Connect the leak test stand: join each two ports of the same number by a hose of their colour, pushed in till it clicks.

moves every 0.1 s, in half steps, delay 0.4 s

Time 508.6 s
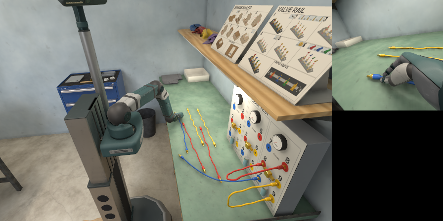C531 R512721592480559578597500525000t517537625i517555627m507545564e477614509

hold
Rm500500502
R500500500t500504499i501496499
R500492500t500510498i501492498m500500498
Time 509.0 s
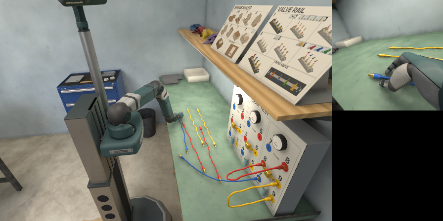C531 R512721592480559578597500525013t515527624i515566625m507544571e477614509

R500478500t501511498i501490498m500500497
R500456500t501511497i501491497m500500497
R500438500t500493502i499506502m500500502
R500440500
R500454500
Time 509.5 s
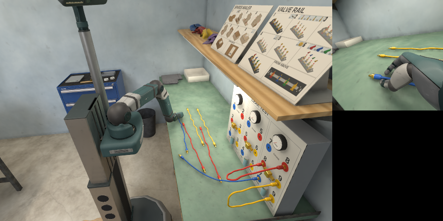C531 R512720592480559578597500525005t515532623i516561624m507544572e477613509

R500476500m500500502
hold
R498502500i500501500
hold
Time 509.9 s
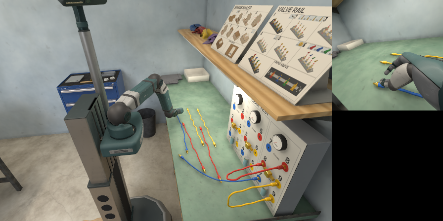C531 R512708592480559579597500525009t516530624i515564625m507544573e477603508

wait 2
R499478492t500494500i500507500
R500454478498500498500
R502442444489498491500
R499450408479492481500
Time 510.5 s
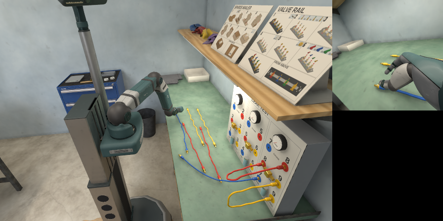C531 R512706592480559578597500525012t515527624i515566626m507544575e477600508

R500466386470490478500
R499484378468488476500
R497496378466488478500
R499502376466488478500
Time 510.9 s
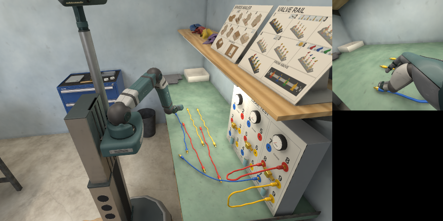C531 R512699586481562577597498525021t515522624i515572626m507544575e477590505

R499504376467488480500
R499504376467488482500
R499504376467488482500
R501504374467490484500
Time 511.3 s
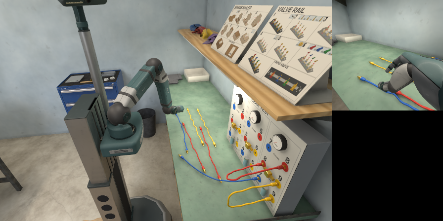C531 R512694562488579561594489533022t515522624i515573626m507544575e479574497

R501506374467490486500
R503506375467490488500
R503508375465490490500
R505508373465492490500
